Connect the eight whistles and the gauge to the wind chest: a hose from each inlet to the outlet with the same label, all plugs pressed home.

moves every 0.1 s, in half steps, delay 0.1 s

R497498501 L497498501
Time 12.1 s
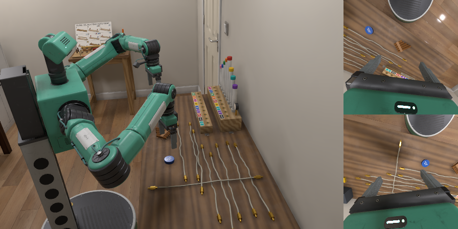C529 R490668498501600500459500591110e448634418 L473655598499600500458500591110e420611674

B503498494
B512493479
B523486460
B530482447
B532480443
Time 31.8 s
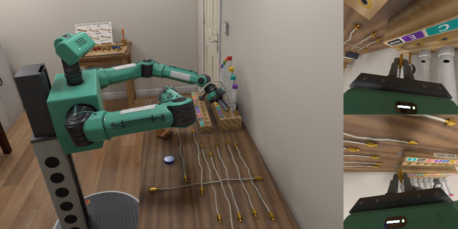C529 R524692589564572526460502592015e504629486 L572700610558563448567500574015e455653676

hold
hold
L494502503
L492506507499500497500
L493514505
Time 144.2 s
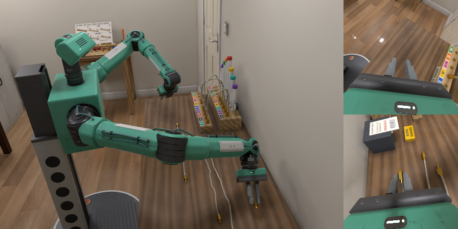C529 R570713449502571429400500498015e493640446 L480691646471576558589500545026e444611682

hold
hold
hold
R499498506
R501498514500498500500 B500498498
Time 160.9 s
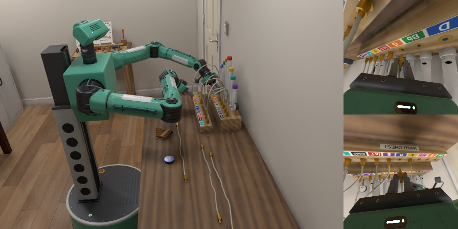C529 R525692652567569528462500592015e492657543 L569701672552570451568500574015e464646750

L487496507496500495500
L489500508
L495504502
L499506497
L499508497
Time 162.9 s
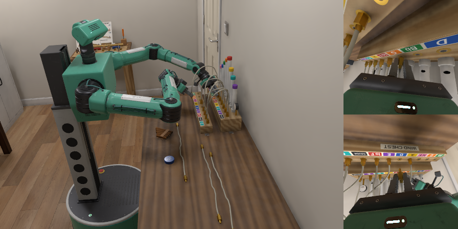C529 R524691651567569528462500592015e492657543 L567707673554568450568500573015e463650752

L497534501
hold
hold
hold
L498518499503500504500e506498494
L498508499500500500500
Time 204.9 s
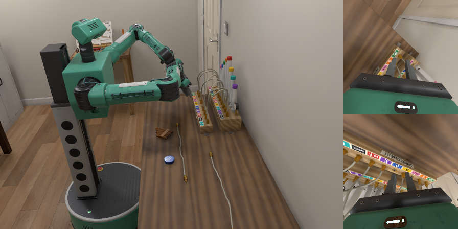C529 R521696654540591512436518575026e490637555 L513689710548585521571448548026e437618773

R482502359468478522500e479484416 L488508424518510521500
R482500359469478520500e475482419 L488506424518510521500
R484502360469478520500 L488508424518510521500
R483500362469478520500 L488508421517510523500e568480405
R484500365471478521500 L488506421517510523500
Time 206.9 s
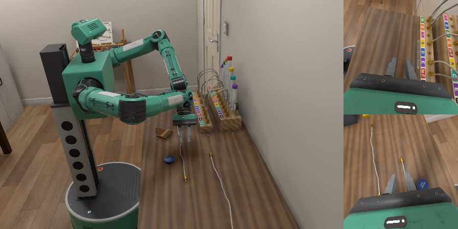C529 R509696531499577436400500502026e457627494 L504695638500577564600500500026e479613684

hold
R496498503499500502500 L497498501
hold
hold
L498498504
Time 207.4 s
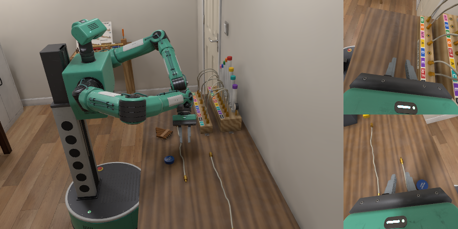C529 R509696531498577436400499502026e457627494 L504695638500577564600500500026e479613684

hold
hold
hold
B500498500
B500491500
B500481500
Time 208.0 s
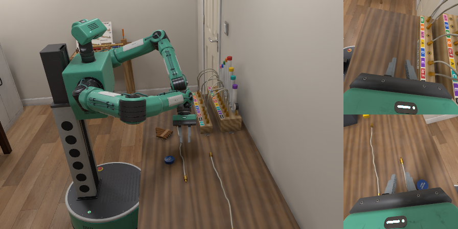C529 R509696531498577436400499502026e457627494 L504695638500577564600500500026e479613684

B500470500
R498500495 B500460499
B500451499
B500444499
B499438500
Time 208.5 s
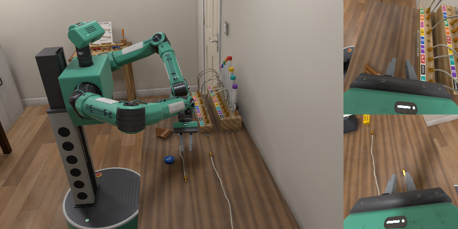C529 R509696512498577436400499502026e458627477 L505695619500577564600500500026e480613667

B499434499
B500431499
B500429499
B500429499
B499431499
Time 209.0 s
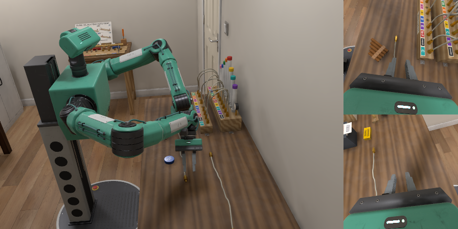C529 R511696476498577436400499502026e459627443 L507695583500577564600500500026e481613632

B500434499
B500438499
B500446499
B499453499
B500461500
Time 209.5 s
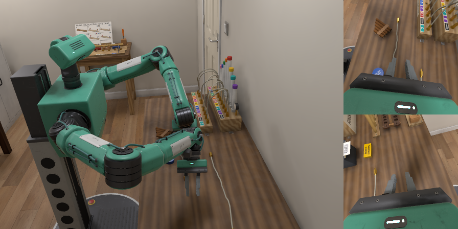C529 R512696443498577436400499503026e460627409 L508695550500576564600500499026e483613599

L497498505 B500471500
B500481500
B500491499
hold
hold
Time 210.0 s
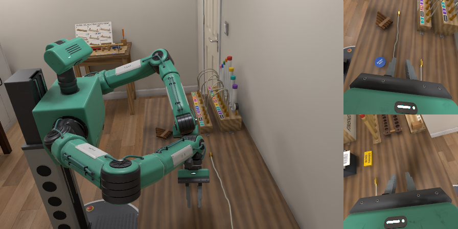C529 R512696432498577436400499503026e460627396 L509695539501577564600500499026e484613585

hold
hold
hold
hold
hold
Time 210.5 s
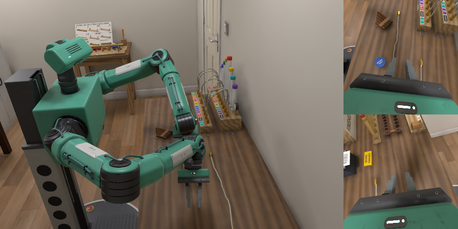C529 R512696432498577436400499503026e460627396 L509695539501577564600500499026e484613585

R522508505 L520512504
R551522507 L545526506
R581538509 L570546508
R597546513498498499500 L586556509503498499500e512558465
R602552513 L587560510
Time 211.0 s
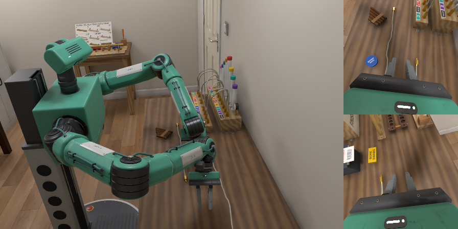C529 R524701433497577436400499503026e466629401 L519702541500576564600500500026e485619584

R594554511498498499500e560530570 L581558509
R577554509 L565556510
R559550509 L551552507
R540544505 L536544505
R527536505 L524536501
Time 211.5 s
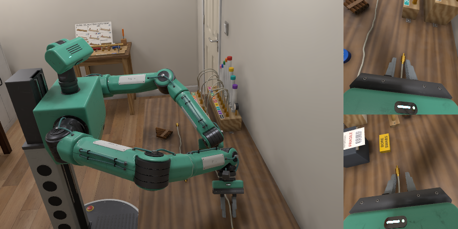C529 R545715436498576435400499502026e479637416 L537718542499576565600500501026e487634576

R514522503 L512520502
hold
hold
hold
R497496501498500499500
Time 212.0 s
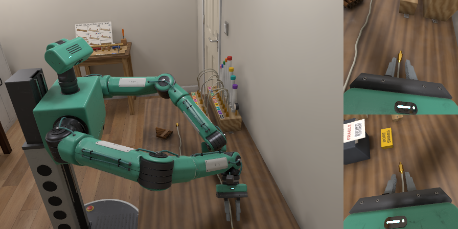C529 R548720436498576435400499502026e481641419 L540721543500576565600500500026e487640573

hold
R498502492497500501500 L497506510504500500500
R494512472493502501500 L496518525509500500500e503530499
R494522460489502499500 L495528531511500501500e503540506
R494524465491502500500 L498528526507500499500
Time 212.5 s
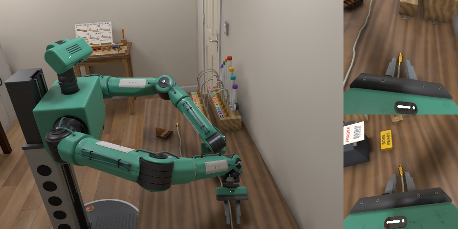C529 R548722432498573432400499503026e481641419 L540724545500573568600500500026e487642574

R495522479494502499500 L498524517505500498500
R495522488 L498520508
R497514496 L499514502
R497506501 L497506501
R498500504500500500474 L497504501500500500474
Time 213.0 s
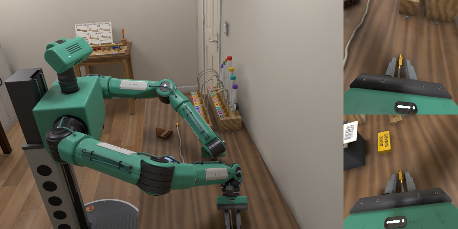C529 R547727428498571429400500504026e481645418 L540729548500570571600500500026e487647574

hold
hold
hold
hold
hold
R498490504511500501500 L497496501489500499500
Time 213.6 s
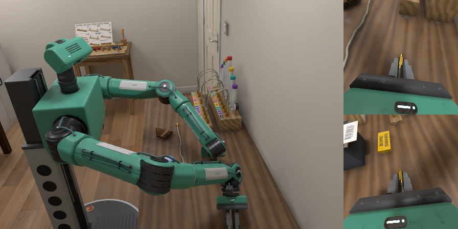C529 R547727428498571429400500504015e481645419 L539729548500570572600500500015e487648573

R498480508522500501500 L499486497480500499500
R498462512535500498500 L498470495470500500500
R496448516544500498500e464476449 L497454489463500501500
R497440519551500498500e458474446 L497444489457500500500e504448574
R497438523556502498500e456484447 L498442487453500500500
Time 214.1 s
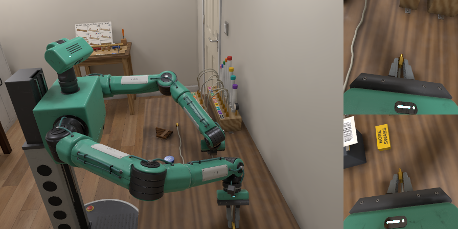C529 R547719430498587451400499503015e475641410 L540723546500584554600500500015e489641584

R494438537555504495500e461494454 L497440489450500501500
R491444556551508493500e467496464 L494440494451498499500
R484456589541514490500e487496486 L484440514455492494500
R479468616532522487500 L470444536461486493500
R476476630523524487500 L455452560466480491500
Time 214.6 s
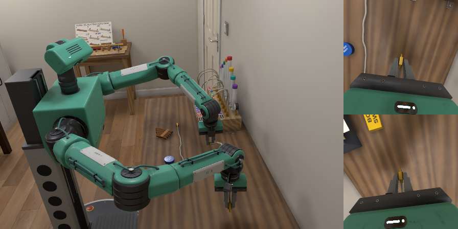C529 R545707445503600492401503511015e466638399 L538708546502599516600497504015e487630609

R476480630520524488500 L446458576473476488500
R475484629520526488500e522500523 L444462584477474488500e442480630
R475484629520526488500e524498527 L448466586479472489500
R476482627518526487500e530498534 L452468590480472487500
R476484630518524487500e533498540 L458472596480472487500
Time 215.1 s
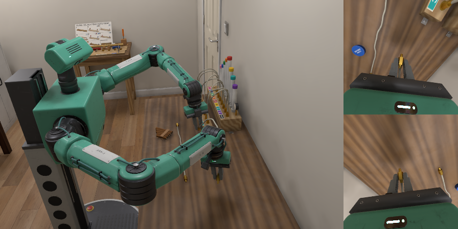C529 R539702479514599509407511535015e469637403 L525698565513599494595489528015e473624644

R477484628518524487500e534498543 L470474599480472487500
R477482628521526486500e538502552 L478478601480472487500
R476482626521526486500e538498556 L487480602480472487500
R476482626521526486500 L494482605480472487500
R476482626518524487500 L500482606480472487500
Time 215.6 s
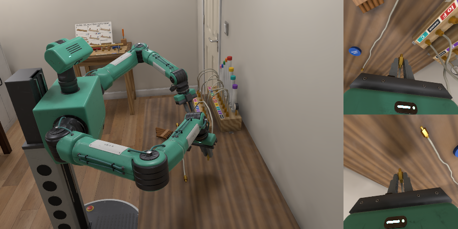C529 R533698512530593520419514557015e478637415 L519692591528594481583486553015e449627672

R477482624518524487500 L500484606480474487500
R477482624518526487500e541504585 L503484606480474487500
R477482624521526486500e538502595 L502484607480472487500
R477482624521526486500 L501484605481472488500
R478482622520526488500 L500484606480472487500
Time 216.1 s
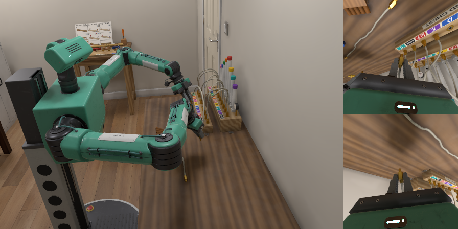C529 R528694545546585527435511575015e489637436 L519688620544586473566489574015e422636688

R478480622518526487500 L503482606481474485500
R478480622519524485500e519510619 L503482606481474485500
R478482619519524485500e511506621 L501484600481474488500
R479482609518524487500e503508619 L500484590483476489500
R482486585514518491500e498510594 L499488570487480491500
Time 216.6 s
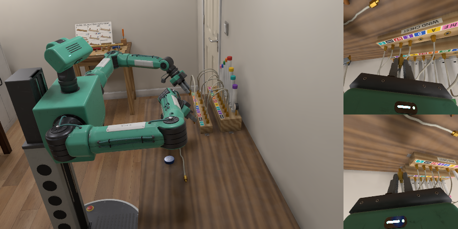C529 R523690578561574528455504589015e495639466 L520685647560575472546497589015e401642693

R487488559510512494500 L500488547492486494500
R495492527506506497500 L499492522497494496500
R496496507
hold
L499498497500500500500
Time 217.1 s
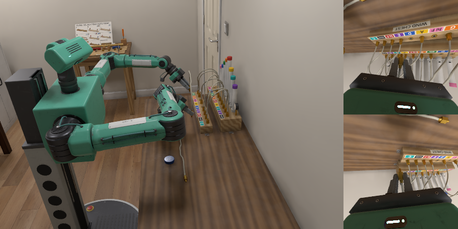C529 R521688588566570527462500592015e494640481 L520683656565571473538500592015e394644694

hold
B500502500
R499498497 L497496496 B500509500
B500519500
B500529500
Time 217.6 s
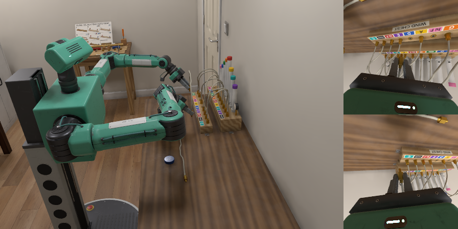C529 R520688590566570528462500592015e494640482 L520683658565571473538500592015e394644695

B500538500
B500547500
B500554501
B500560501
B500564501
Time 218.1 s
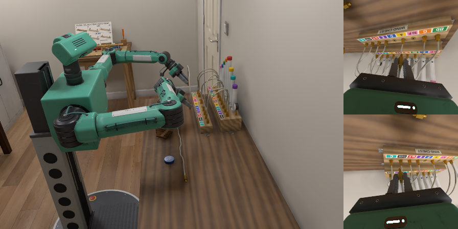C529 R519688614566570528461500592015e493641503 L519683682565571473538500593015e393644716

B500567500
B500568501
B500567501
B500565501
B500561501
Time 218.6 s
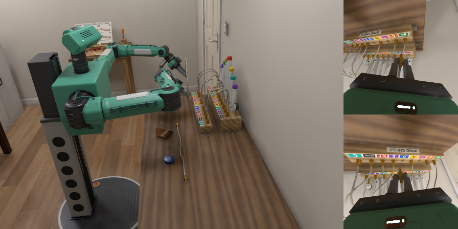C529 R518688649566570528461500592015e492640538 L517683717565571473538500593015e391644750

B500556501
B500549501
B500541500
B499532500
B499522500
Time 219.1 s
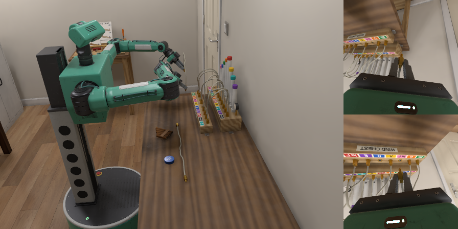C529 R516688675566570528461500592015e491640565 L515683743565571473538500593015e389644778

B500512500
hold
hold
hold
hold
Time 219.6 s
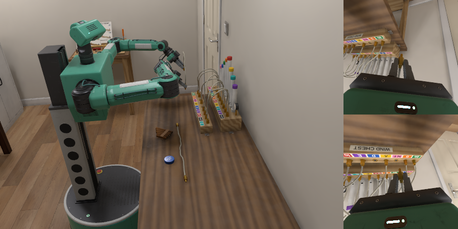C529 R516688679566570528461500592015e490640571 L515683746565571474538500593015e389644784

hold
hold
hold
hold
R507504483 L525502486500506500500
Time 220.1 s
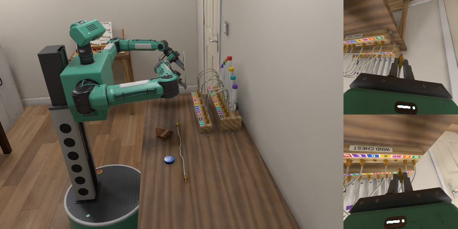C529 R516688679566570528461500592015e490640571 L515683747565571473538500593015e389644784

R517512468 L556510475500514500500
R530522448 L590518462500520500500
R536528436 L610522454500524500500
R539530426e502512433 L618522452501526498500
R542530425 L618522449501526498500e638498453
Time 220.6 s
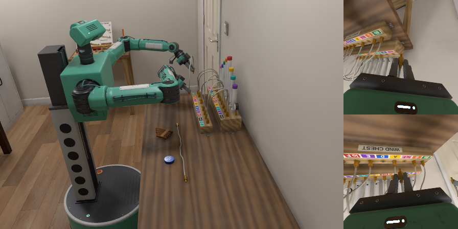C529 R523693668566570528461500592015e491643562 L535688739560571463552501585015e408642781

R541530436 L612522437501524498500e636506443
R541530452 L600522422501520498500e626512438
R539528473 L576524400501514498500e604510440
R536528492 L552520385501508498500e583506446
R532526503 L533516382e566500451
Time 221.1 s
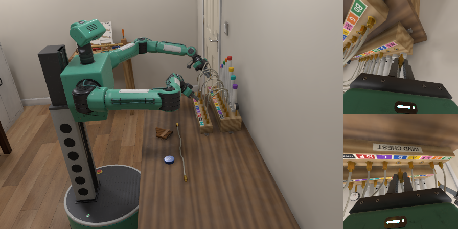C529 R534702656566570528461500592015e490646549 L561695720553571453566500575015e439643768

R533522511 L525514389500500500500e558500454
R528522511 L516522418e545504463
R522516509 L511526449e530508473
R512508504 L503518477
R504502502
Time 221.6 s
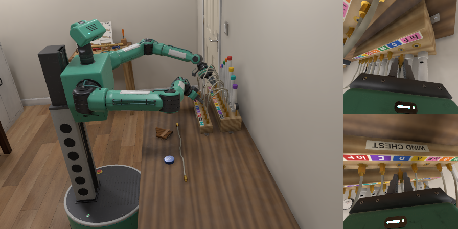C529 R542708658566570528461500592015e491651552 L566701699552571453567500574015e452643758

hold
L496496498
hold
hold
hold
L497498496
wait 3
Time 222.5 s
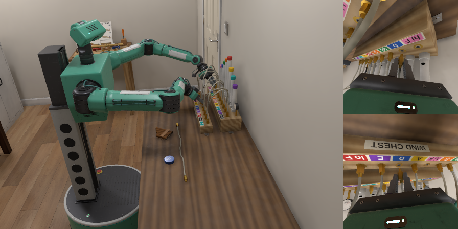C529 R542708659566570528461500592015e491651553 L566702698552571453567500574015e452643758

R497504496503500499500 L498502499498500499500
R496510495504500497500 L498508499496500498500
R496512495 L498510499
R496508498 L496508498
R498506499 L496506498
R498506499 L496506498
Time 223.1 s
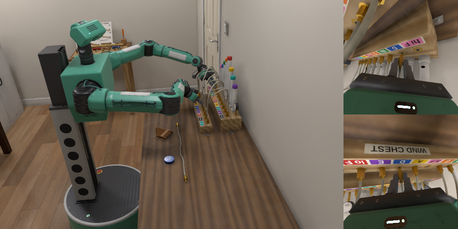C529 R542710658566569529461499592015e490653552 L566704698553570452567501574015e452645758

R499510497 L498508499502500501500
R499512497499500502500 L498512499
R497510496
L498510499
hold
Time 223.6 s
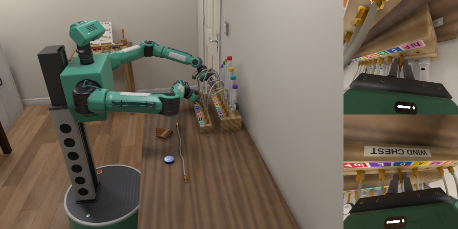C529 R542711658567569529461499592015e490655552 L566705698553570452567500574015e452646758

hold
R499520497498500504500 L498520499504500505500
R496530498497500505500 L498532499
R496534498 L498538499504500505500
R496538498498500508500 L498540499
L498540499
